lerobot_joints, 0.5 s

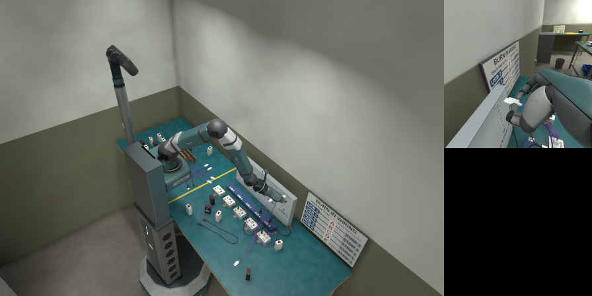R joints 56 47 107 -29 56, 453 -516 258, 67 -10 -73, -13 -99 1, 4, tips 20 32 109, 18 57 111, 6 45 63. Torso joints 819. Base. Camera -593 -1147 1617, 51 56 -65, 75 -67 1
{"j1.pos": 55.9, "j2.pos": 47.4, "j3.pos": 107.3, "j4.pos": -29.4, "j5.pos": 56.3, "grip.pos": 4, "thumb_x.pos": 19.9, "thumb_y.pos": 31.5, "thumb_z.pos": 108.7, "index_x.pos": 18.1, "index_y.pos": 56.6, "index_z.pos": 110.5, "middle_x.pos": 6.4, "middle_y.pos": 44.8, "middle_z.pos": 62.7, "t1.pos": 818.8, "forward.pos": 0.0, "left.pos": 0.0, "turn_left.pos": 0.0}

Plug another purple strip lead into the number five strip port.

{"j1.pos": 57.8, "j2.pos": 62.1, "j3.pos": 103.8, "j4.pos": -40.1, "j5.pos": 55.8, "grip.pos": 0, "thumb_x.pos": 18.3, "thumb_y.pos": 44.4, "thumb_z.pos": 99.2, "index_x.pos": 22.6, "index_y.pos": 37.0, "index_z.pos": 97.1, "middle_x.pos": 6.4, "middle_y.pos": 45.8, "middle_z.pos": 61.2, "t1.pos": 818.9, "forward.pos": 0.1, "left.pos": 0.0, "turn_left.pos": 0.0}
